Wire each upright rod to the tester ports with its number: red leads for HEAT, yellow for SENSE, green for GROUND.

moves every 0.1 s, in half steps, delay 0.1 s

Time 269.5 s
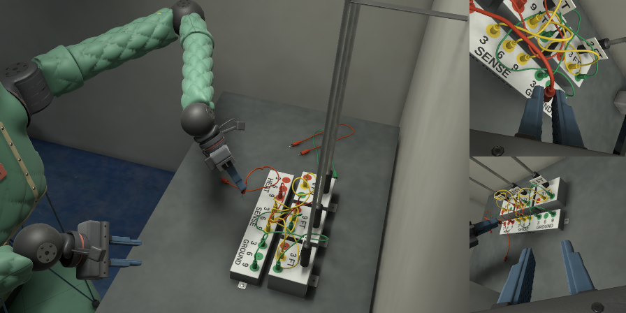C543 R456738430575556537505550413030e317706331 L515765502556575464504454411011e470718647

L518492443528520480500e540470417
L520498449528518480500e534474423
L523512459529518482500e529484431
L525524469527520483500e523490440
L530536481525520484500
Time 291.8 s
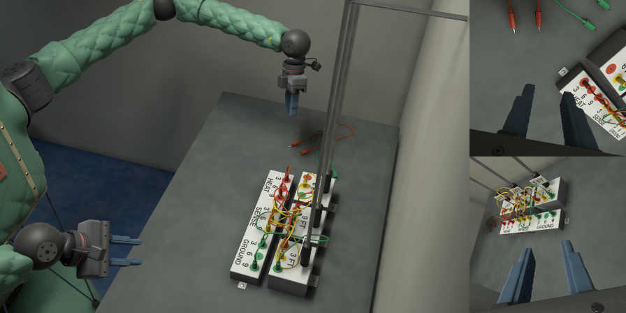C543 R456737430575556537505550413030e317706331 L554773593492595469531473409030e449720674

L536564541506484534500
L535564539508484535500
L531562537509486532500e565518427
L524556530509488530500e558516427
L517548522509490525500e554526432
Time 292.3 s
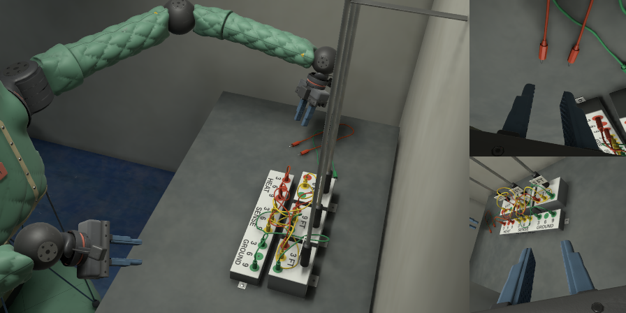C543 R456737430575556537505550413030e317706330 L564791604466590472550492414030e463724659

L509534511507494519500e540526444
L502520503505496511500
L498508501
hold
hold
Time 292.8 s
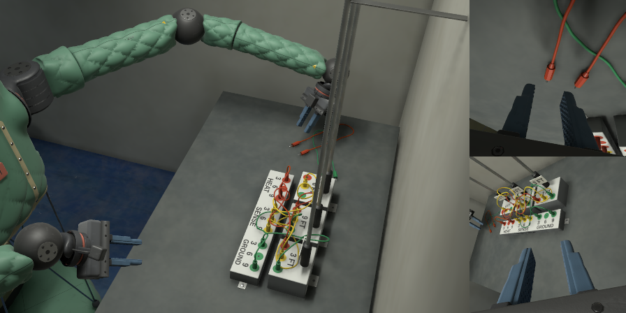C543 R456737430575556537505550413030e317706330 L565797605458587473553500415030e467727653

hold
L495502496498500504500
L492510495495500508500
L487522491491498513500
L484530489487498518500
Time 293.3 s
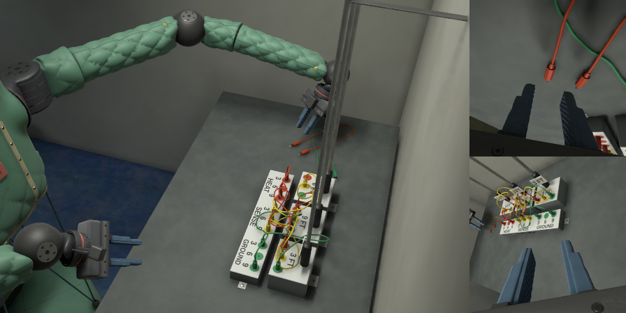C543 R456737430575556537505550413030e317706330 L564800604453583470554500416030e468730651

L484534489487498520500
L484536489487498520500
L487530491489498516500
L491520494495500510500
L493512497498500504500
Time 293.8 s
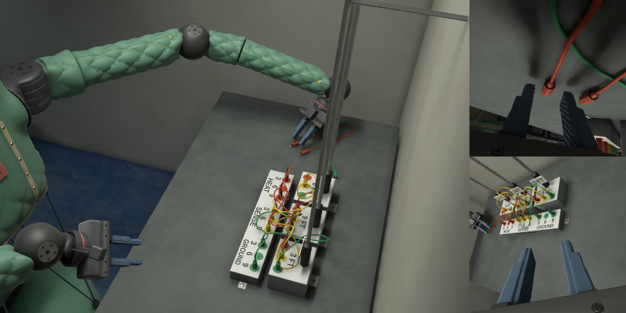C543 R456737430575556537505550413030e317706330 L561810602441571462555500416030e472739646

L494506499
hold
hold
L497496499500500500470
hold
hold
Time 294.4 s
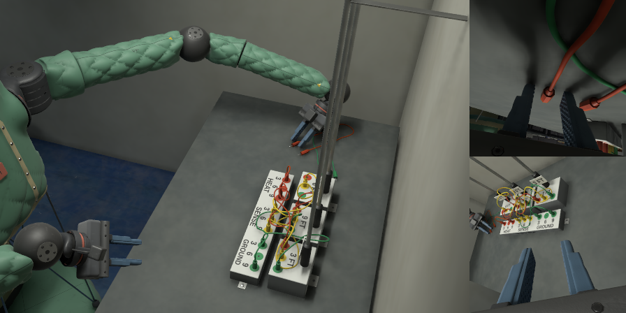C543 R456737430575556537505550413030e317706330 L561811602441571461555500416029e472740646

hold
hold
hold
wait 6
L497486499
L497476499
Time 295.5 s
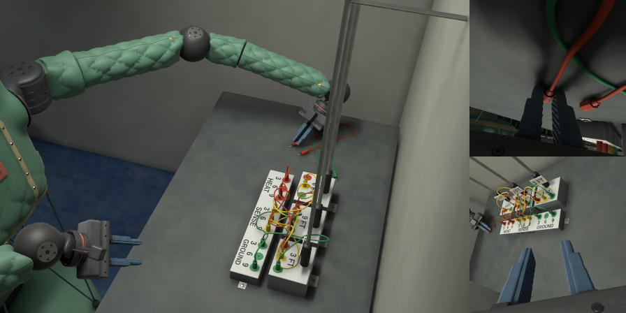C543 R456737430575556537505550413030e317706330 L561810602441571461555500416011e472739646

L497460499501500497500
L500446500501500494500
L510428501499500491500
L521420503500502488500e513470480
L539416506500502486500e520464461
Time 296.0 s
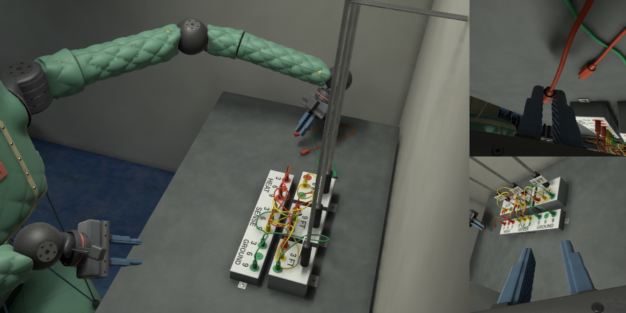C543 R456737430575556537505550413030e317706330 L564795603445574461554497416011e470732648

L553416509502502484500
L561416510502502484500
L569412511501502483500
L564416511501502483500
L557416511501504483500
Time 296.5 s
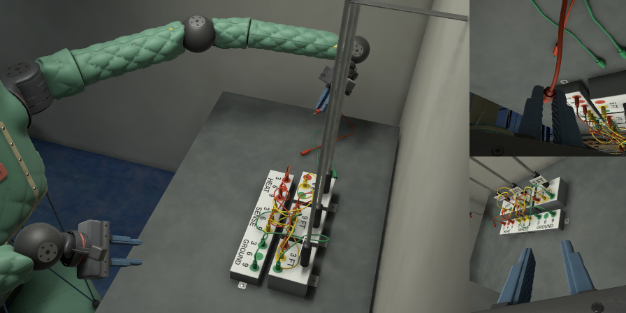C543 R456738430575556537505550413030e317706331 L581773606456582462552489415011e478724633

L539422506502504484500
L520432501503502486500
L507448503
L501464502501500494500
L497482499
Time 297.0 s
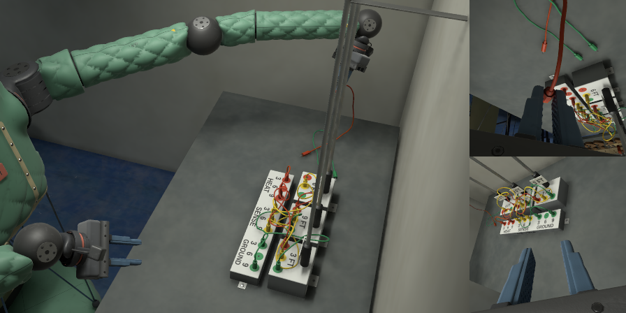C543 R456737430575556537505550413030e317706331 L589757607464586464549485414011e481717622

hold
hold
hold
hold
hold
L490498499
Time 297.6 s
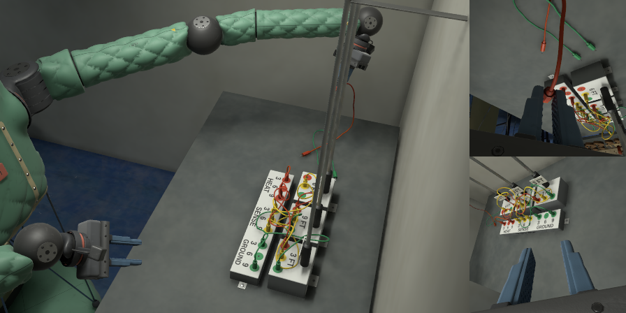C543 R456737430575556537505550413030e317706330 L589756607465587464549485414011e481717621

hold
L490496499
hold
hold
hold
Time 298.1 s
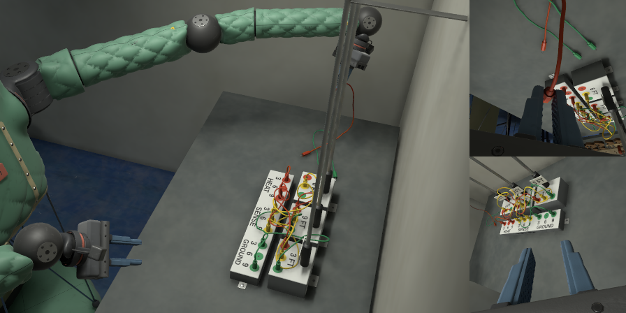C543 R456737430575556537505550413030e317706330 L588756607465587464549485414011e481717623

L493484500501500497500
L492468498501502494500
L487446499499502491500
L486428497500502488500
L482408497501502487500
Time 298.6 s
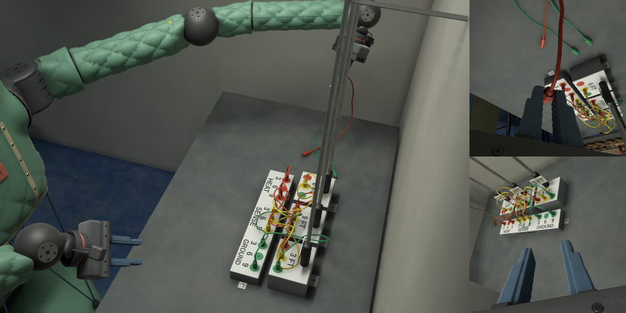C543 R456737430575556537505550413030e317706331 L587746607470589465547482414011e477711629

L480394494502502484500e483446511
L477388493504502483500
L476390496502502484500
L478388495502504484500
L478390495502504484500
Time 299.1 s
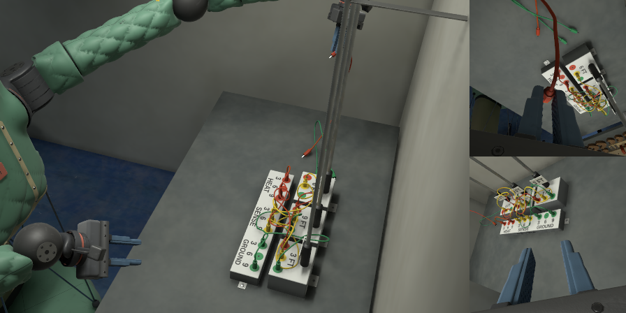C543 R456737430575556537505550413030e317706330 L582717606482593468542477412011e469695637

L474398493504502483500
L464406492504502483500
L449426490504504483500
L434448486502504484500
L417476482503502486500e447498572
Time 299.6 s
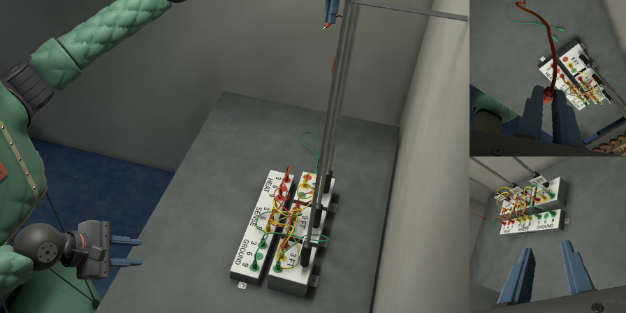C543 R456737430575556537505550413030e317706330 L571695603496596471535475410011e458686650

L401494478503504486500
L392502476505504485500
L391504475503504486500
L393506474503504486500
L393506474503504486500e450524556
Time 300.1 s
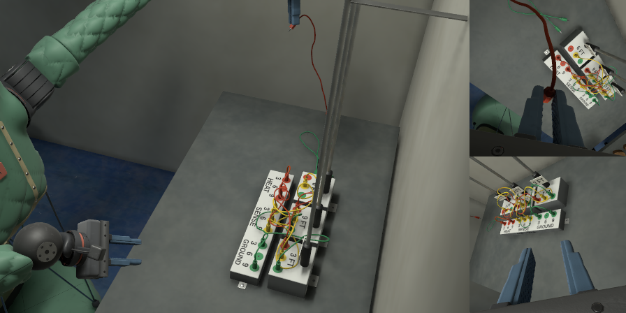C543 R456737430575556537505550413030e317706330 L543696597510596475529474408011e440692673

L390506473505504485500
L388506474506504487500
L388508474506504487500
L394508475506504487500
L397512476506504487500e466524532
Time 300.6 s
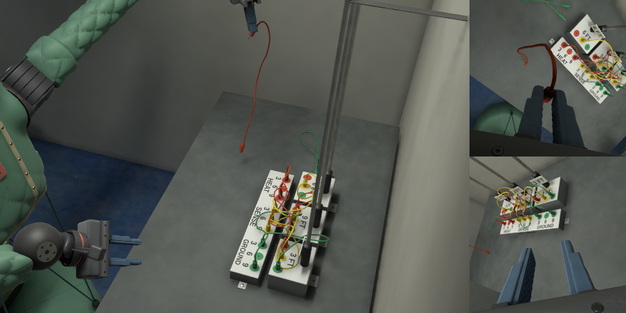C543 R456737430575556537505550413030e317706331 L514698590523595480522475406011e427701687

L405518478506504487500e470522527
L422538481506504487500e475528523
L445558485506502487500
L472576487506502487500
L495590484507504486500
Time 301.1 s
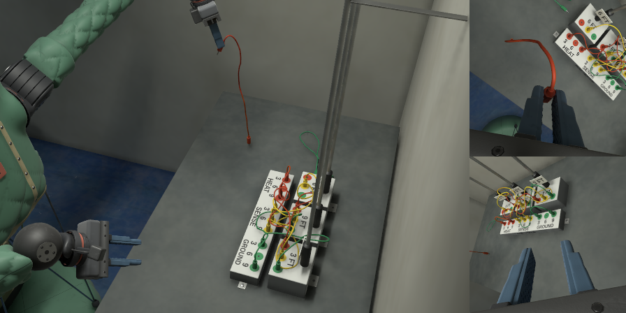C543 R456737430575556537505550413030e317706331 L497711585536592485516478404011e419710694

L513590475507504486500
L523586462507504486500e520504490
L531580449507502486500e530484481
L536576441507502486500
L538576437507504486500
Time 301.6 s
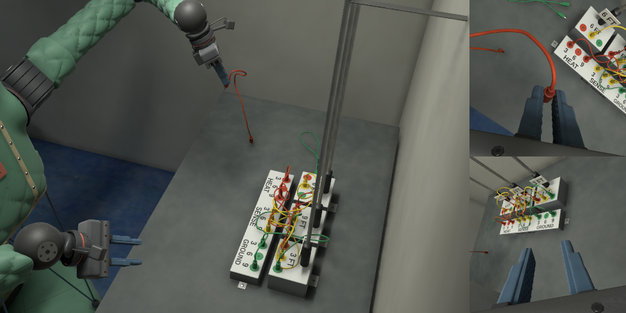C543 R456737430575556537505550413030e317706331 L504736574547588490510483402011e424711691

L540574436507504486500
L541576438508502483500
L541576438508502483500e566476443
L539574439507502486500e567476438
L539572439507502486500e571484433
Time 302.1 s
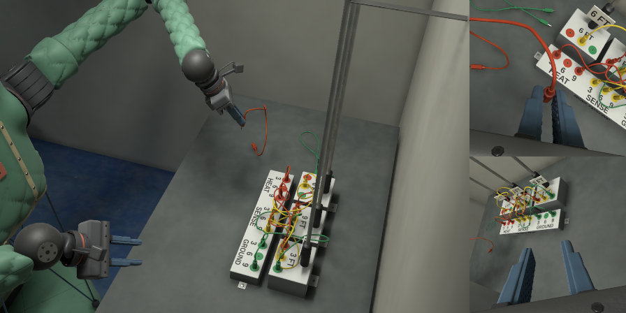C543 R456738430575556537505550413030e317706331 L516757557559581496506490401011e440706678

L540574441509502485500e575494428
L541572445509502485500e572500427
L539572454509502487500e566506429
L534564464507502488500e554508439
L530556476505502490500
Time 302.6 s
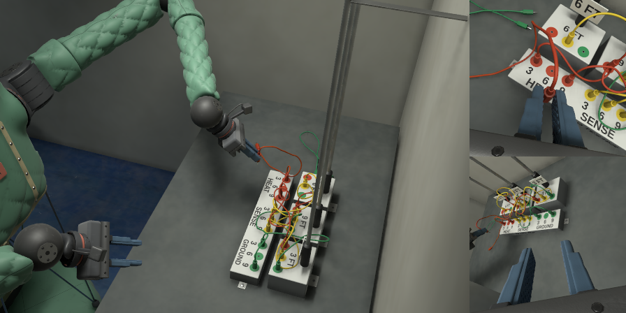C543 R456738430575556537505550413030e317706331 L527778543568573501503498400011e457705661

L525544487505500492500
L517530496
L509516499501500497500
L504506500
L500500500
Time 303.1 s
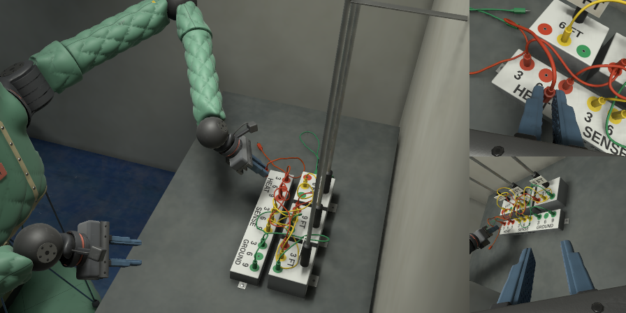C543 R456737430575556537505550413030e317706330 L531786541571570502503500400011e461709656

hold
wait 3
L501498502
L504498502
hold
hold
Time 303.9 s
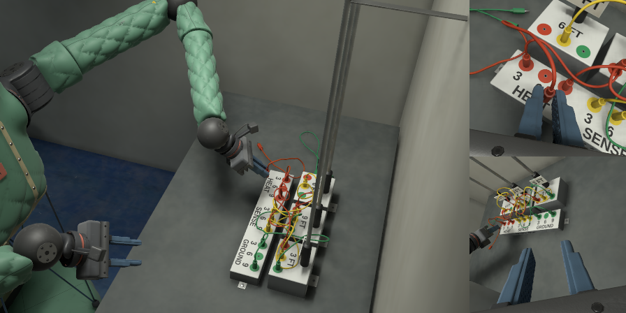C543 R456738430575556537505550413030e317706330 L532786541571570502503500400011e462709656

L499496503
hold
hold
L504502502
L513506501
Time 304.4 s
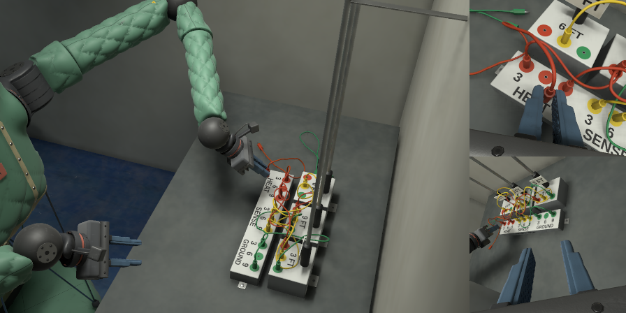C543 R456737430575556537505550413030e317706330 L532786541571570502503500400011e462709656

L525512503e513500482
L535518503
L538520504
L538520504
L530518502
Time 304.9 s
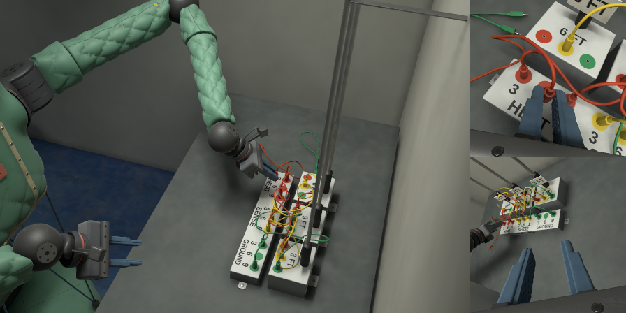C543 R456738430575556537505550413030e317706331 L541791542571570502503500400011e464711653

L519516500
L510510501
L501508502
L497508502
L498508501
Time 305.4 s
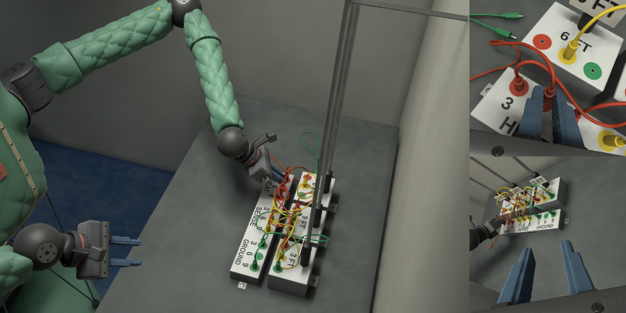C543 R456738430575556537505550413030e317706330 L545795542571570502503500400011e465713652

L498508501e509500487
L498510501
L498512501499500503500
L499514503500500504500
L499514503500500504500
